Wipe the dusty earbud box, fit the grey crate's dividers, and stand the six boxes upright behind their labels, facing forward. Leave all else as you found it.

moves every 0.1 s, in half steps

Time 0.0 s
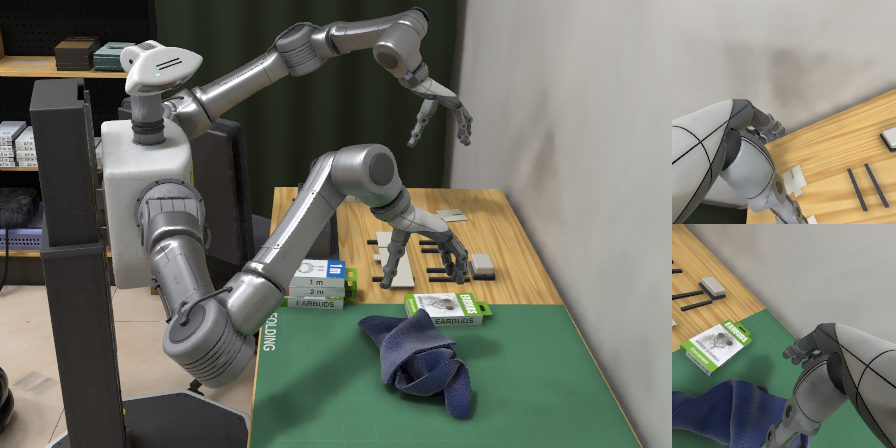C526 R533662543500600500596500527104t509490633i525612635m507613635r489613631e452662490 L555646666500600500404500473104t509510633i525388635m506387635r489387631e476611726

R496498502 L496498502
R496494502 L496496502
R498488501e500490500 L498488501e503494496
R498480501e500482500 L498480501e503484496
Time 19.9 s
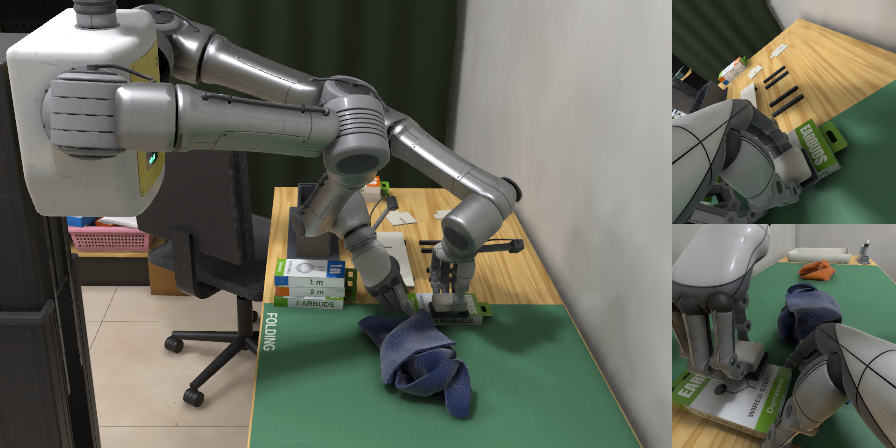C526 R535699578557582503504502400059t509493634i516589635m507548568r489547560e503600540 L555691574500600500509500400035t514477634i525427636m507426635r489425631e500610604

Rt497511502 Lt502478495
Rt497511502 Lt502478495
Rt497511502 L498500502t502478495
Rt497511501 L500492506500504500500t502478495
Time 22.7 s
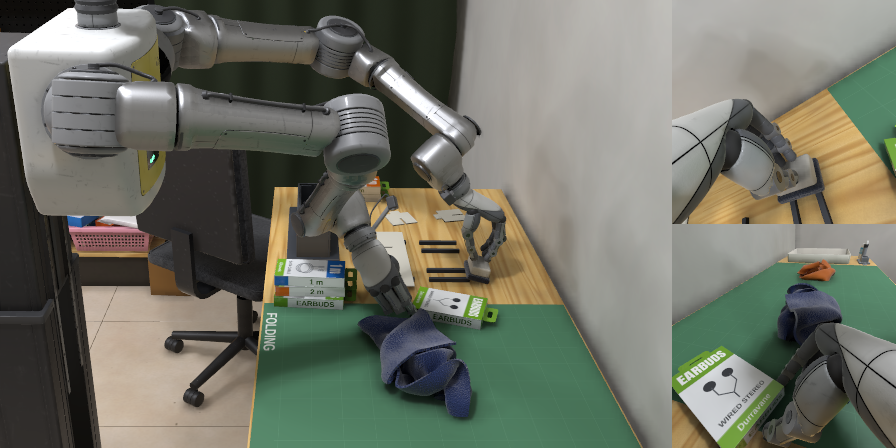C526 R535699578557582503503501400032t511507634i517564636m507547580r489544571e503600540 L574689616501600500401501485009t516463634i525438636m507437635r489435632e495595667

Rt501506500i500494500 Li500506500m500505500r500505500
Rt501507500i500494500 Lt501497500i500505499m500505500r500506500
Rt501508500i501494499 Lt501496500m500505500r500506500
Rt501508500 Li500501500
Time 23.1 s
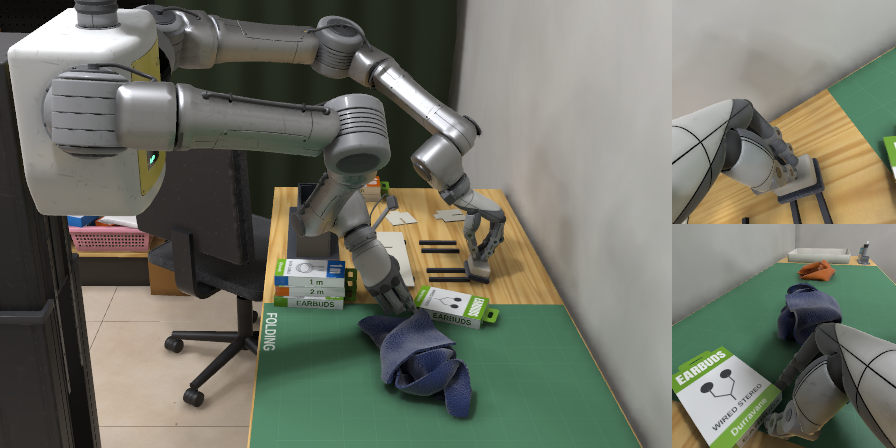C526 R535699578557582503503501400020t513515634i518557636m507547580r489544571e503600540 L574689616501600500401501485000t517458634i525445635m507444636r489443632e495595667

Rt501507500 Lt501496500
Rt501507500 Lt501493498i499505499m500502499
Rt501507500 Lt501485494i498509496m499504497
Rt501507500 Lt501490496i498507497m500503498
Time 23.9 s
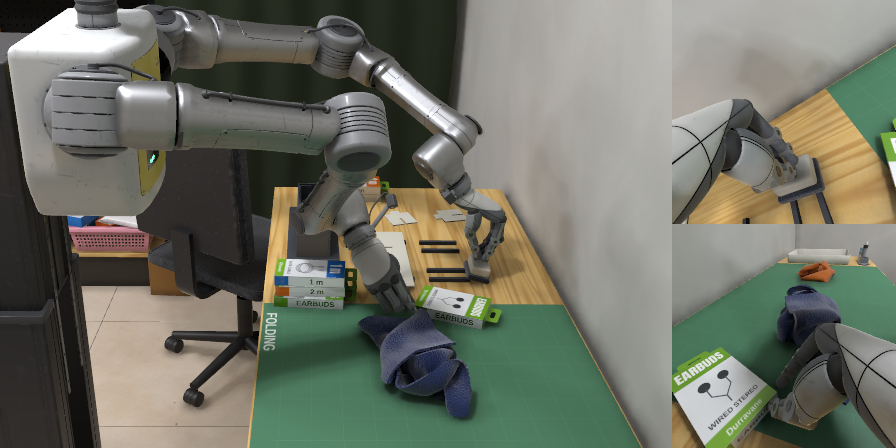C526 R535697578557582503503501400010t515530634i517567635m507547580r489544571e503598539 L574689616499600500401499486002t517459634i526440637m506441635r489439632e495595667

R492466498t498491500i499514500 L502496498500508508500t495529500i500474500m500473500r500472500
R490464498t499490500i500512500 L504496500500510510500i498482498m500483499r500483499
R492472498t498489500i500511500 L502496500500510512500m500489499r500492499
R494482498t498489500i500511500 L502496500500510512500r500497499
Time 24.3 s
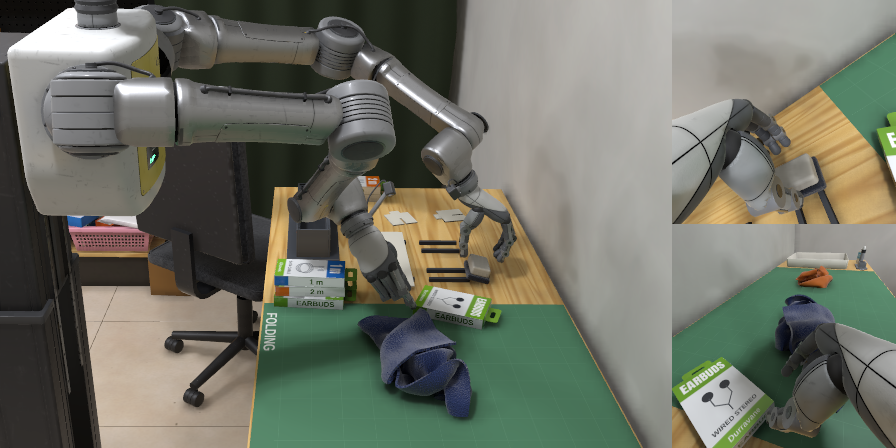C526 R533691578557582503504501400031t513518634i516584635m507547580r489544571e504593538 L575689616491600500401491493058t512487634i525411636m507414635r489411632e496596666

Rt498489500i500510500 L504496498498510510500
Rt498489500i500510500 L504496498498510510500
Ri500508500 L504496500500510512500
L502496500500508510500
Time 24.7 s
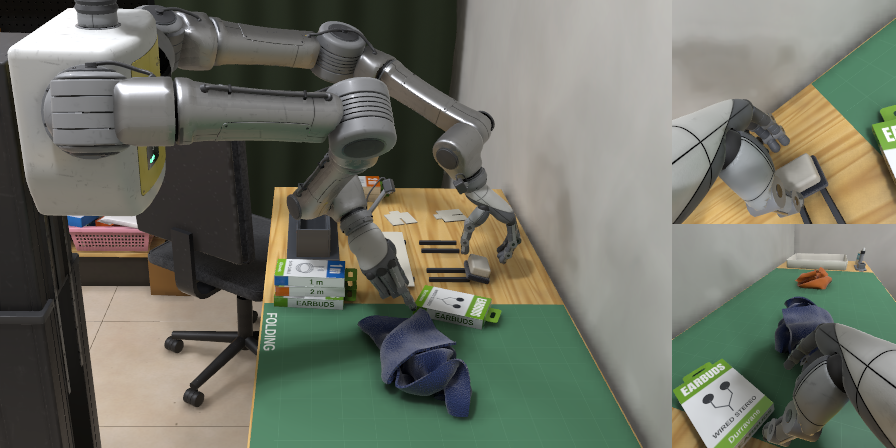C526 R533690578557582503503501400051t511505634i516597635m507547580r489544571e504593538 L576688616483598501402483500062t512488634i525410636m507411635r489410631e496598665

R498498498 L500496498500506506500
L498496498500504504500
hold
hold
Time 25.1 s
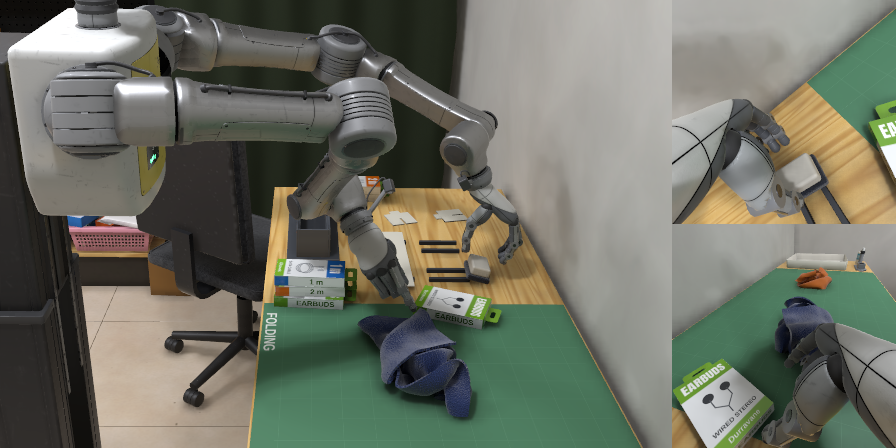C526 R533690578557582503503501400053t511504634i516599635m507547580r489544571e504593538 L576688616479598501402479504062t512488634i525410636m507411635r489410631e496599664

L498500498t500499500m500501500
L494512500t501495500i500503500m500504500r500504500
L492526500t501495500i500505500m500505500r500505500
L490532498t501495500m500505500r500505500
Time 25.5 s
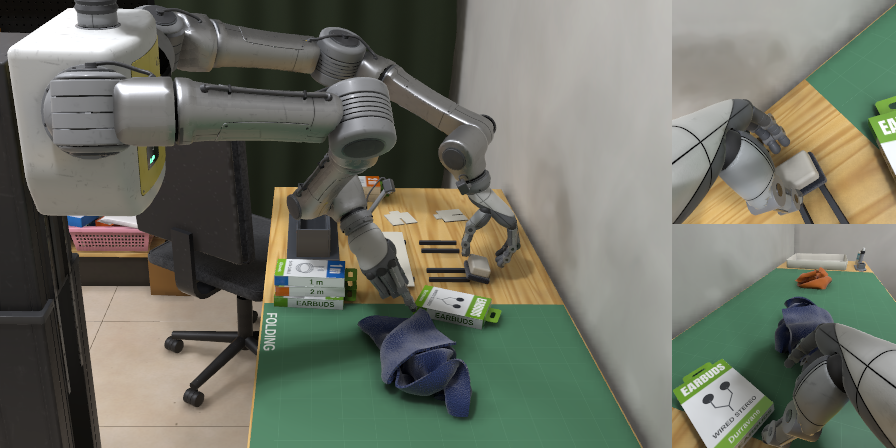C526 R533690578557582503503501400053t511504634i516599635m507547580r489544571e504593538 L575691616479598501402479504055t513484634i525413636m507414636r489413631e496601664

L490530498t501496500i500505500m500505500r500505500
L492518498t501496500i500505500m500505500r500505500
Lt501496500i500506500m500505500r500505500
Lt501496500i500506500m500505500r500505500
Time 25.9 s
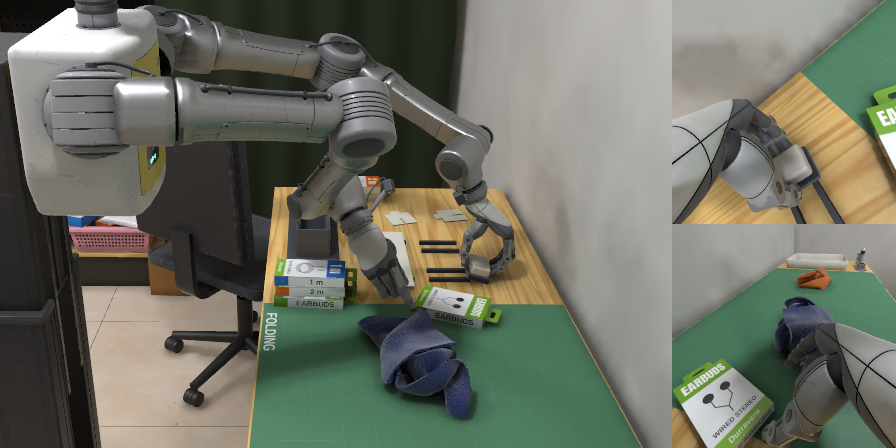C526 R533690578557582503503501400053t511504634i516599635m507547580r489544571e504593538 L575696616479598501402479504043t514480634i525419636m506420636r489419631e496603663

Lt501496500i500506500m500505500r500505500
Lt501496500i500506500m500505500r500505500
Lt500501500i500503500m500501500r500505500
Lt500495499i500502499m500501499r500506500
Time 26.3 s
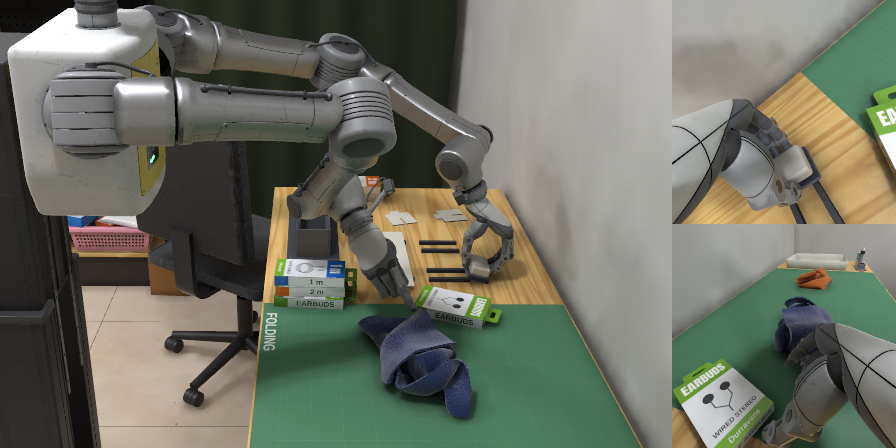C526 R533690578557582503503501400053t511504634i516599635m507547580r489544571e504593538 L575695616479598501402479504038t514479634i525425636m506425636r489425631e496603663

L498494500500500496500t501490498i500504499m500501499r500501500
L498490502500498492500t501486498i500505499m500503499r500501500
L500490508500496486500t501487498r500502499
L502492514501496478500t501488498i499507499m500504499
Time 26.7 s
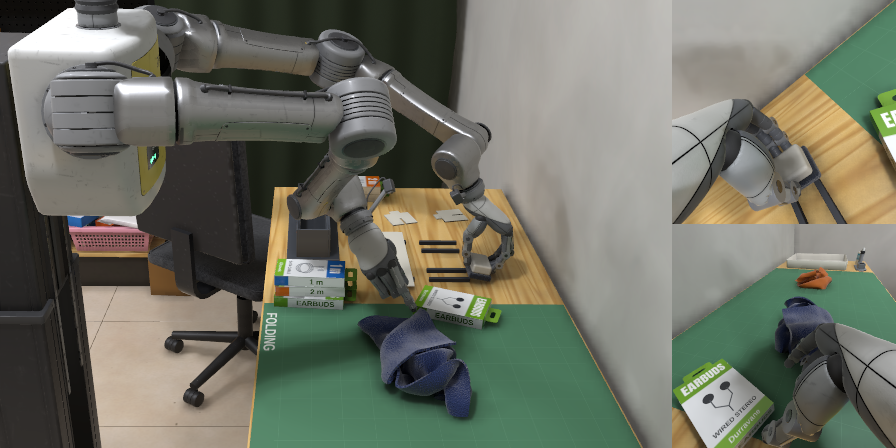C526 R533690578557582503503501400053t511504634i516599635m507547580r489544571e504593538 L575695617485599501401485502036t514477634i525425636m507424635r489425632e495601665

L502498514499494478500t501488498i499507498
L502506512499494480500t501488498r500502499
L500510506500496486500t501488498
L498508502t501488498
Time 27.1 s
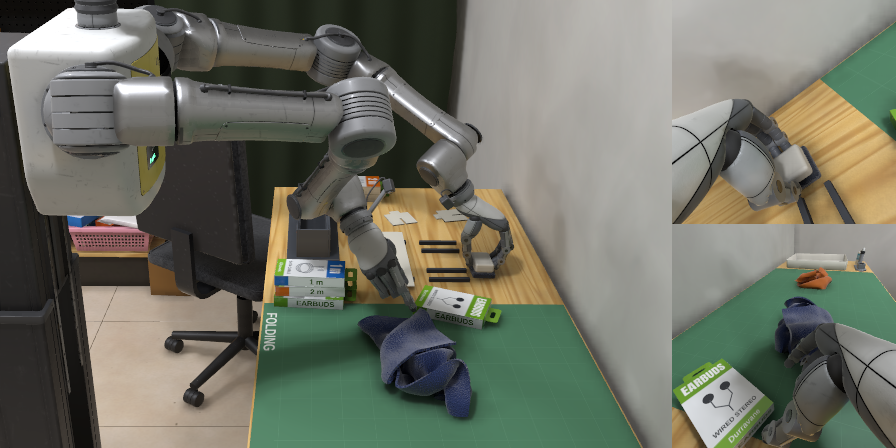C526 R533690578557582503503501400053t511504634i516599635m507547580r489544571e504593538 L577696620499600500400499499036t514477634i525425635m507425635r489425631e494600669

L498504498t501488498r500501500
Lt501488498
Lt501488498
Lt501487498
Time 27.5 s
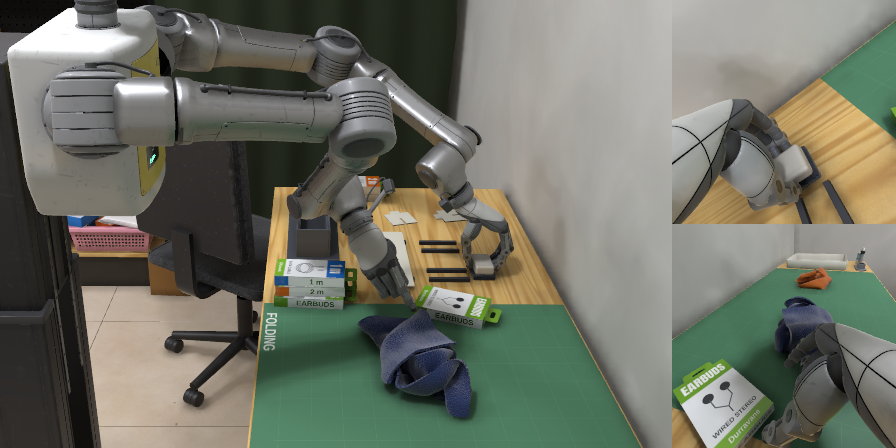C526 R533690578557582503503501400053t511504634i516599635m507547580r489544571e504593538 L577697620500600500400500499036t514477634i525425635m507425635r489425631e494601669

L496494498t501490498i500505499m500503499
L496480498t500497500i500502500m500501500r500501500
L498466498t500501500i500499500m500499500r500499500
L498458498
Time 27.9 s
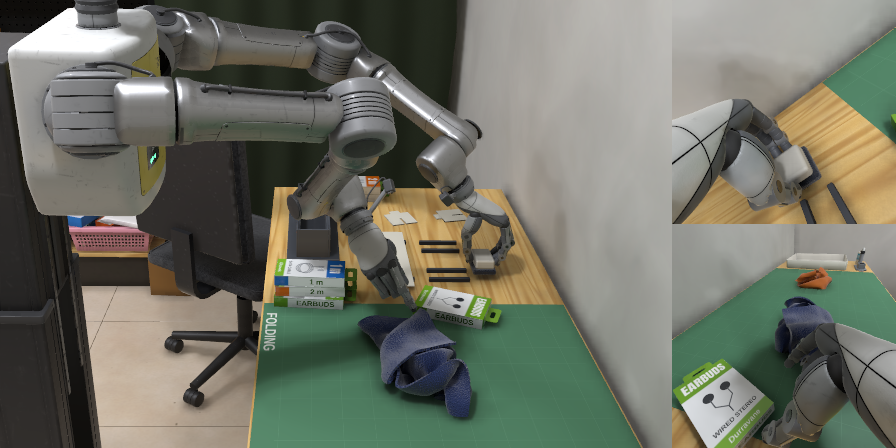C526 R533690578557582503503501400053t511504634i516599635m507547580r489544571e504593538 L577692620500600500400500499038t514479634i525424635m507424635r489424632e494599670

L496458498i500499500m500499500r500499500
L496472498t500501500i500499500m500499500r500499500
Lt500503500i500497500m500497500r500497500
Lt499504500i500496500m500496500r500496500
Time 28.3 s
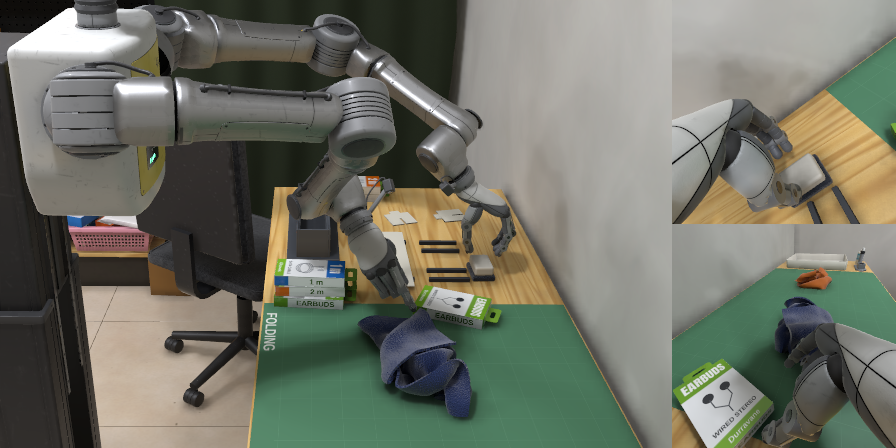C526 R533690578557582503503501400053t511504634i516599635m507547580r489544571e504593538 L577688620500600500400500499043t513481634i525422635m507422635r489422632e493595671

Lt500502500m500496500r500495500
Lt500499500i500498500
Lt500502500i499494501m499503498r500499499
Lt498511501i497485502m499519486r499514493
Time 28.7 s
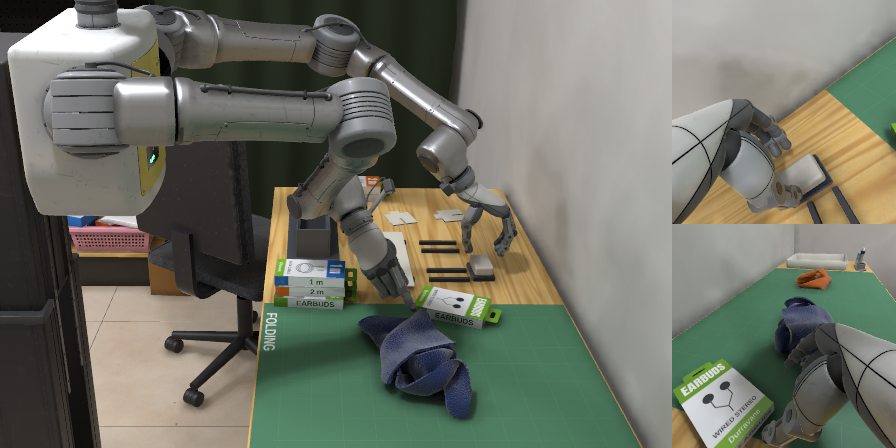C526 R533690578557582503503501400053t511504634i516599635m507547580r489544571e504593538 L577688620500600500400500499048t513483634i524415636m506422634r488419631e493595671

Lt497521501i495479501m499532465r500533475
Lt496524498i494479498m500526456r501535455
Lt498517497i495484497m500511466r499520453
Lm501503485r500504471
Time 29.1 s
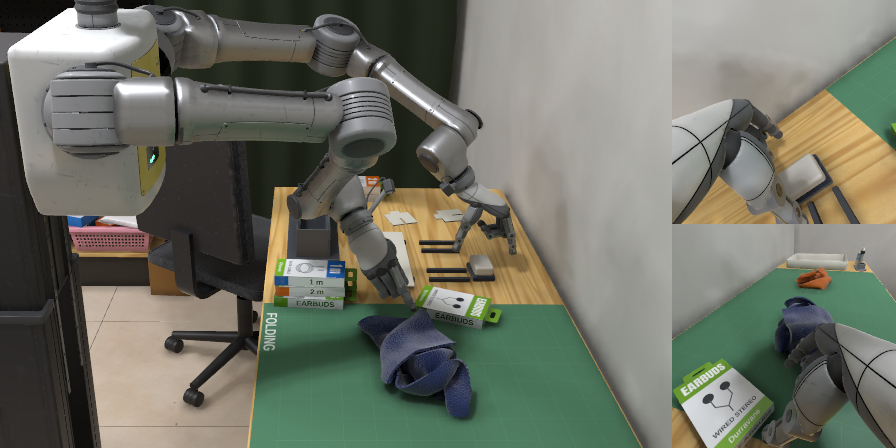C526 R533690578557582503503501400053t511504634i516599635m507547580r489544571e504593538 L577688620500600500400500499071t509508633i517389635m506452586r488457579e493595671

Lm501501493r501501490
Lm501500495r501500495
R498496496 L494496500500498498500t501495501i500502501
R493480482500504502500 L480492501498486498500t501492501i499505501m500500499
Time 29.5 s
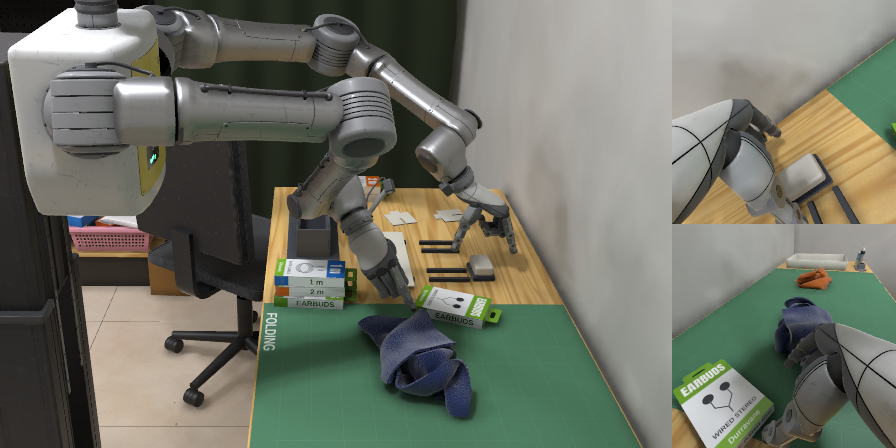C526 R533689577557582503503501400053t511504634i516599635m507547580r489544571e504593538 L576688621500600500400500497070t509507633i517389635m507453580r489457572e493595671

R487462462500510506500 L460488507494470500500t501490501i499508501
R480446435500516512500 L438484510490452498500t502490500i500509500
R472438413501520518500 L420484514486436496500t502490499i500509500
R469444399501524520500 L411488518486430494500t502490496i500509499
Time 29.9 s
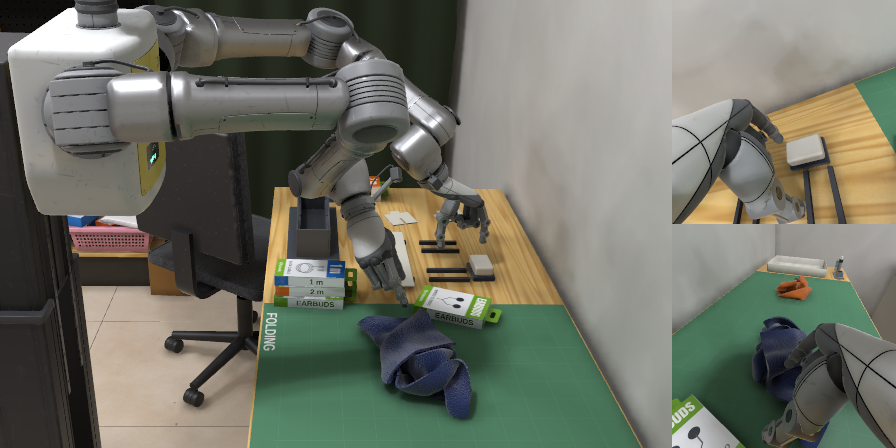C526 R528678562549587497491502400053t511504634i516599635m507547580r489544571e508583526 L563685623505599491409501459050t511493633i516401635m507453581r489457571e490593677

R467452391501528520500 L409496517488430494500t503490492i500510495
R465460389501530522500 L409500517488428494500t503490490i500511492
R465464385503528522500 L408502515490428492500t502491492i500510490
R465466385503528522500e489458388 L408506515492428490500t501492496i500509493
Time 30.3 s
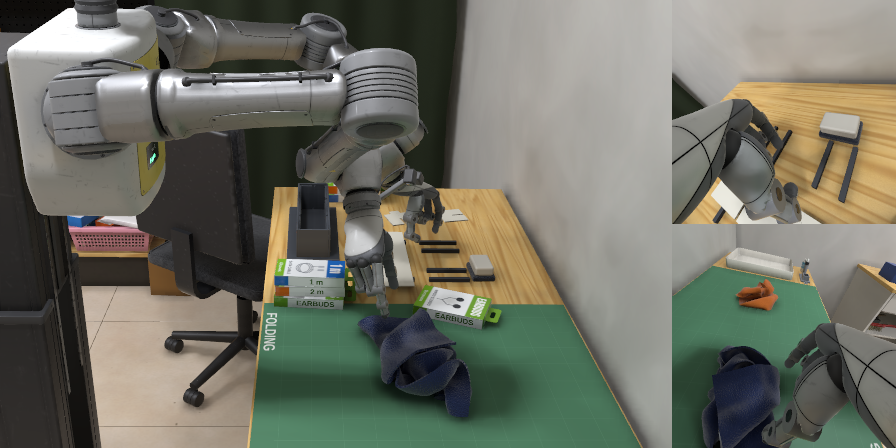C526 R521670539534594491471502404053t511504634i516599635m507547580r489544571e509573503 L544685627518598488442500419029t515480623i516417625m507453581r489457571e486596682

R465466383505530522500e481460387 L408512513492428488500t500500499i500504497e500536492
R463466385505530522500e471464383 L408524513494428488500t500502500i501503499e501550482
R463466385507528520500e461466383 L412536512498432488500t500502500i501503500e503556476
R465466383507528520500 L426542508500444490500t500499500i500503500e509544472
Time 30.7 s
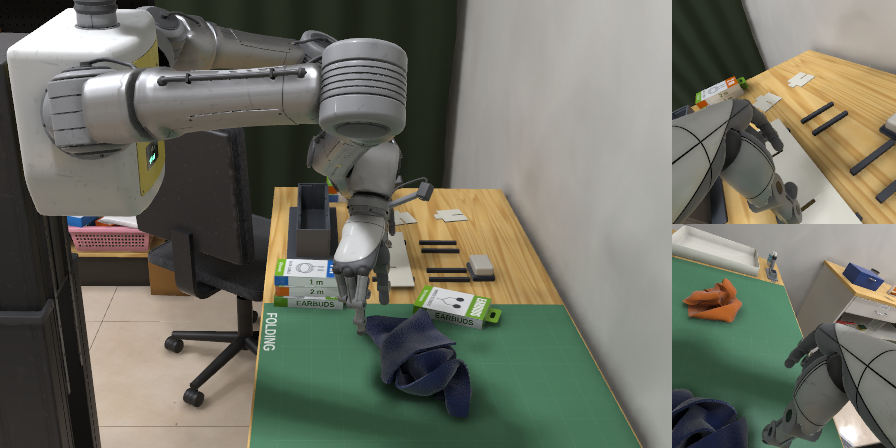C526 R513663514518598492451501413053t511504634i516599635m507547580r489544571e503564478 L526690631532595496489500401028t514481622i517421624m507453581r489457571e485606680

R465466383509530520500 L446536504500458494500t501496500e513526470
R463468383511528520500 L472522503500478498500t501496500e509514480
R465470387511528518500 L488508502
R471476407508522514500 L496500500500498500500i500503499m500500499r500500499
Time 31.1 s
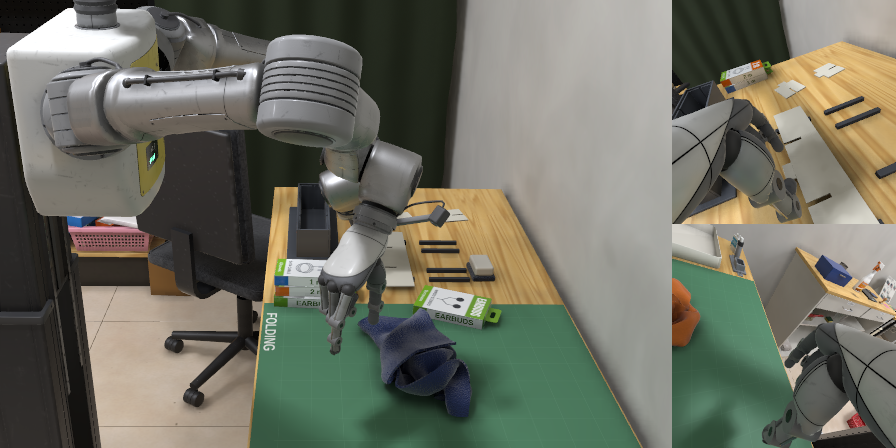C526 R505657490503600498435501424053t511504634i516599635m507547580r489544571e488558452 L521694631534594501503500400023t515477622i517423624m507453580r489457571e487609677

R478482433506516510500 Li500499500m500500499r500500499
R487490466502510506500 Li500499500m501500500r500500501
Lm500500501r500500501
hold
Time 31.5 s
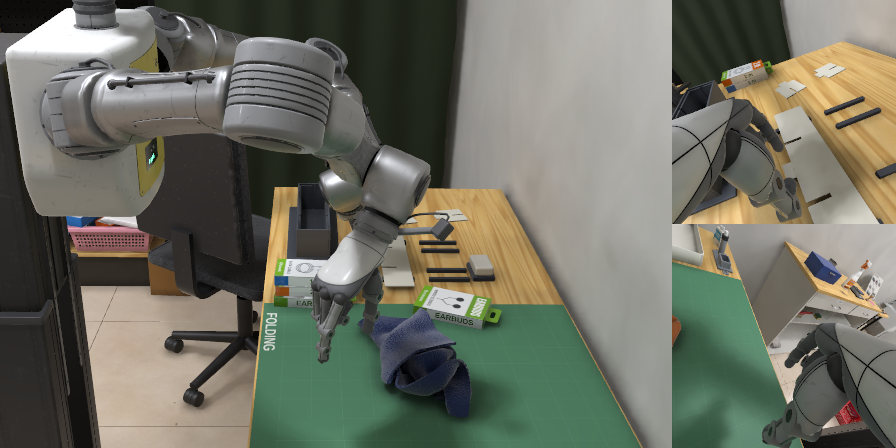C526 R503655484499600500430500428053t511504634i516599635m507547580r489544571e481557444 L521694631534594501503500400023t515477622i517422623m507453580r489457572e487609677

hold
hold
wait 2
R498498502
hold
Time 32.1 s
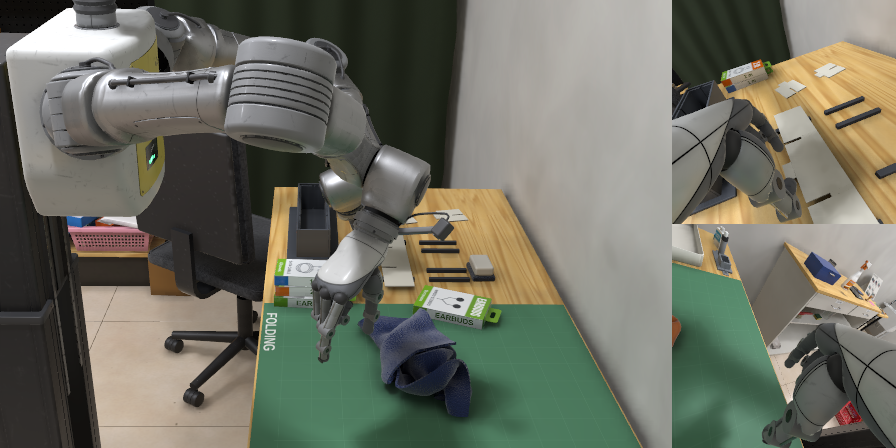C526 R503655484499600500430499428053t511504634i516599635m507547580r489544571e481557445 L521694631534594501503500400023t515477622i517422623m507453581r489457572e487609677

hold
hold
L496510500t500496500i500503500e508496490
L496524502t501495500i501505500e512494484
L498528502t501495500e508504484
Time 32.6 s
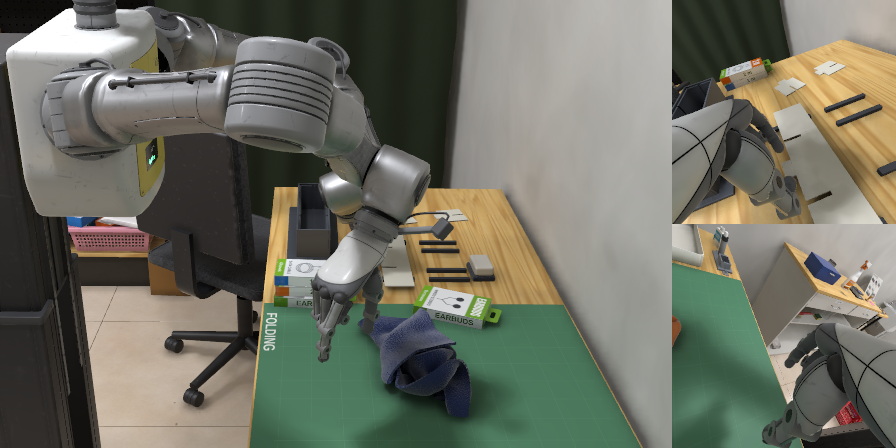C526 R503655484499600500430499428053t511504634i516599635m507547580r489544571e481557445 L521697631535594501503500400019t516474622i517425624m507453581r489457572e488609675

L498526502t501495500i501505500
L498516500t501495500i500505500
Lt501495500i500505500
Lt501495500i500505500
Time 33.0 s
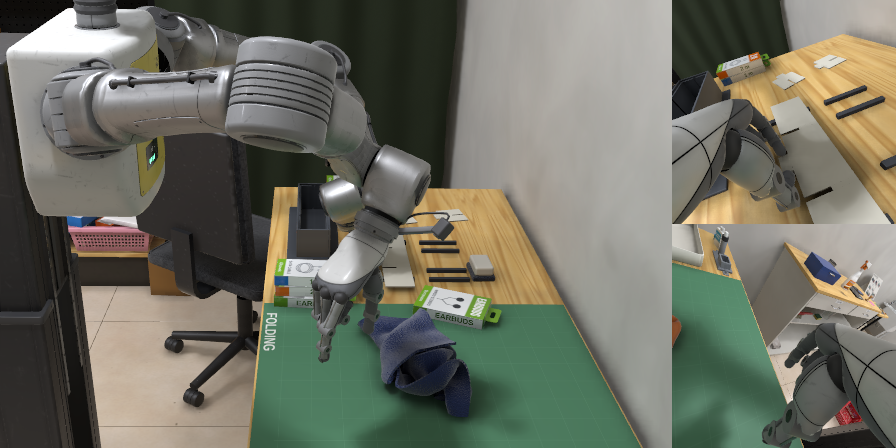C526 R503655484499600500430499428053t511504634i516599635m507547580r489544571e481557445 L521701632535594501503500400010t517468622i518431624m507453581r489457572e488610674

Lt501495500i501505500
Lt500499500i500501500
L498500502t500496499i500504498m500500498r500500498
L498498502500500502500t500495498i500505497m500500496r500500497
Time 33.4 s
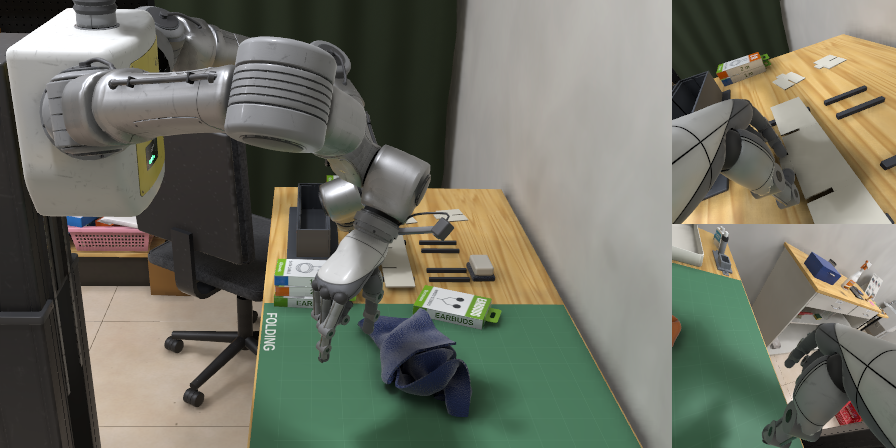C526 R503655484499600500430499428053t511504634i516599635m507547580r489544571e481557445 L521701632534594501503500400007t517466623i518433624m507453579r489456571e488610674

L500490502500500512500t501494498i501506498r500500497
L504480500499500524500m500500497r500500497
L510470500499500538500t501495499i501504499m500500497r500500497
L516460500499500548500t500496499i500503499m500500497r500500497
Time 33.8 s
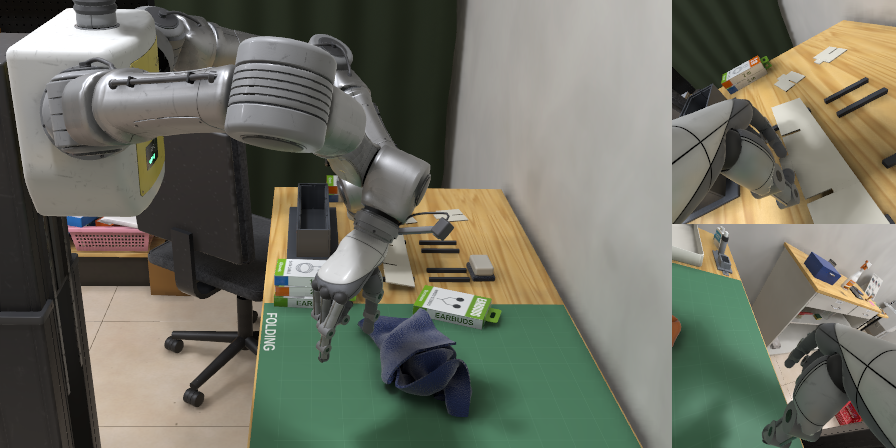C526 R503655484499600500430499428053t511504634i516599635m507547580r489544571e481557445 L522696632513599501503500400007t517466623i518433624m507453575r489456566e489607674

L522458501499500552500m500500497r500499498
L526462501498500554500m500500499
L528468501498500556500e529478453
L528468501496500554500e538468437
